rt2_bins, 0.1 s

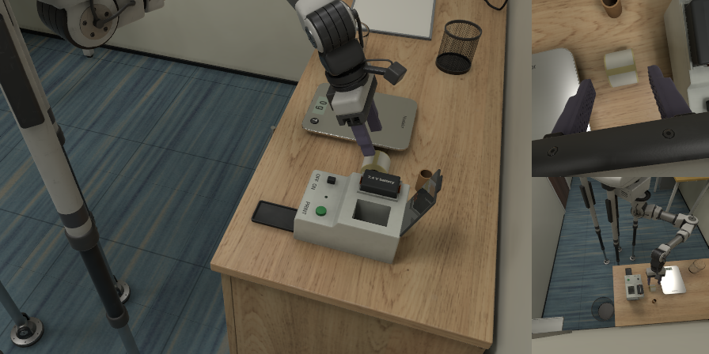R 639 -338 897, 30 -29 -91, -70 -71 0, 58. Camera 154 -893 1534, 31 62 -72, 89 -45 0

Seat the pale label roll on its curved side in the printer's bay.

0 130 126 122 128 128 128 126
